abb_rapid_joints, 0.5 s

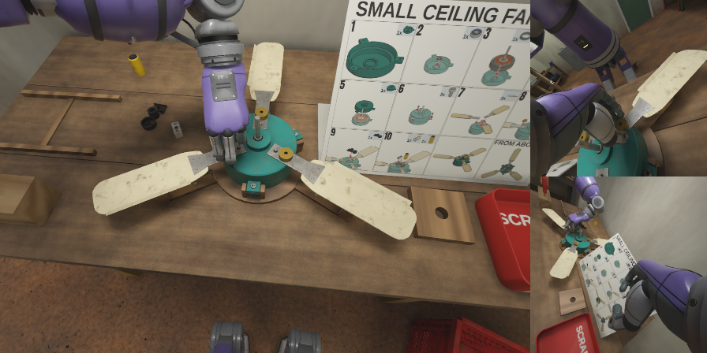R joints 96 104 -45 106 123 -80 -33, 364 -415 323, 0 0 -100, 74 67 0, 16, tips 17 25 106, 17 69 108, 6 44 74, -10 40 66. L joints 120 31 -108 90 126 -87 -114, 419 102 96, 1 0 -100, 97 23 1, 27, tips 14 -26 124, 23 -68 126, 7 -68 125, -10 -43 56. Torso joints 407. Base. Head 6 61. Camera 159 7 469, 48 5 -88, 10 -100 0
T_ROB_R: MoveAbsJ [96.1,103.6,-44.9,106.4,122.6,-80.0,-33.3], vmax, fine, tool0;
T_ROB_R: g_MoveTo 15.8;
T_ROB_R: Set_thumb [16.7,25.3,106.2];
T_ROB_R: Set_index [17.3,68.7,107.9];
T_ROB_R: Set_middle [6.3,43.5,74.0];
T_ROB_R: Set_ring [-9.9,40.5,66.0];
T_ROB_L: MoveAbsJ [120.3,31.1,-107.5,89.8,126.5,-87.5,-114.1], vmax, fine, tool0;
T_ROB_L: g_MoveTo 26.7;
T_ROB_L: Set_thumb [14.4,-26.2,124.2];
T_ROB_L: Set_index [23.4,-67.6,125.7];
T_ROB_L: Set_middle [6.6,-68.2,125.0];
T_ROB_L: Set_ring [-9.8,-42.7,55.8];
Set_torso [407.5];
Set_base [0.0,0.0,0.0];
Set_head [5.6,61.3];

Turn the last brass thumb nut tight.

T_ROB_R: MoveAbsJ [96.0,103.5,-45.1,106.4,122.5,-79.9,-33.3], vmax, fine, tool0;
T_ROB_R: g_MoveTo 16.1;
T_ROB_R: Set_thumb [16.6,25.3,106.1];
T_ROB_R: Set_index [17.3,68.6,107.9];
T_ROB_R: Set_middle [6.3,43.1,73.6];
T_ROB_R: Set_ring [-9.9,40.5,66.1];
T_ROB_L: MoveAbsJ [121.1,46.7,-108.8,103.3,125.7,-60.1,-77.2], vmax, fine, tool0;
T_ROB_L: g_MoveTo 17.9;
T_ROB_L: Set_thumb [15.3,-31.2,124.2];
T_ROB_L: Set_index [23.9,-64.6,125.3];
T_ROB_L: Set_middle [6.6,-63.2,125.0];
T_ROB_L: Set_ring [-9.8,-40.5,66.1];
Set_torso [408.6];
Set_base [-0.2,0.1,0.0];
